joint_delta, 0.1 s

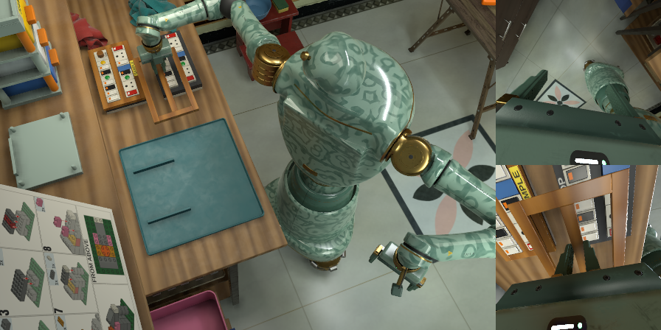R joints 113 124 -103 97 -131 108 59, 184 -666 890, -1 1 -100, -87 50 1, 20. L joints 60 93 -40 135 138 -118 83, 329 378 987, 0 0 -100, 0 -100 0, 110. Torso joints 270. Base. Camera 823 264 2214, -36 -29 -89, -64 77 1

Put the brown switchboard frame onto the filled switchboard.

R482523516420511487404492 L499499498500497501499500 T501
